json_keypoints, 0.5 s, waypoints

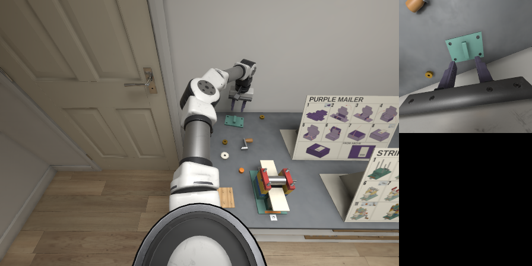R 895 -201 100, 0 -1 -100, 22 97 -1, 40. Base. Head 0 50. Camera 247 0 670, 64 0 -77, 0 -100 0
{"arm": {"points": [894.5, -200.2, 220.2, 887.9, -230.4, 100.4, 901.3, -171.7, 100.0]}, "base": [0.0, 0.0, 0.000], "head": [0.001, 0.874]}

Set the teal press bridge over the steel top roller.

{"arm": {"points": [890.4, -200.6, 143.9, 885.2, -229.7, 23.7, 898.7, -171.0, 24.0]}, "base": [0.0, 0.2, 0.000]}
